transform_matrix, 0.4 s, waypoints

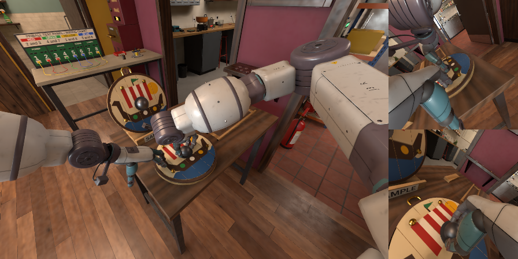R 660 -171 865, 1 0 -100, 57 -82 0, 47, tips 22 25 153, 30 90 155, 5 94 154. L 604 9 860, 3 -4 -100, -27 96 -5, 119, tips 21 14 152, 30 -130 154, 6 -130 155. Base. Head -23 41. Camera 219 -32 1381, 70 -29 -65, -39 -92 0
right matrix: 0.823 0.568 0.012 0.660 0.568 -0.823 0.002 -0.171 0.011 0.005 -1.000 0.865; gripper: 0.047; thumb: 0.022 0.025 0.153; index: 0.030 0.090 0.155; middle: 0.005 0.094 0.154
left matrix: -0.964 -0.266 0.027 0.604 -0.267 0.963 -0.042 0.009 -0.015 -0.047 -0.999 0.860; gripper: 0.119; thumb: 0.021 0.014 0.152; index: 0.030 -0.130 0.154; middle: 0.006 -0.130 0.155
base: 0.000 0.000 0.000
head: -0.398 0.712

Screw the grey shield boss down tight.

right matrix: 0.980 0.200 -0.005 0.660 0.200 -0.980 -0.003 -0.172 -0.005 0.002 -1.000 0.864; gripper: 0.032; thumb: 0.022 0.041 0.150; index: 0.029 0.080 0.152; middle: 0.006 0.090 0.153
left matrix: -0.964 -0.267 0.007 0.603 -0.267 0.964 -0.003 0.011 -0.006 -0.004 -1.000 0.852; middle: 0.006 -0.125 0.156
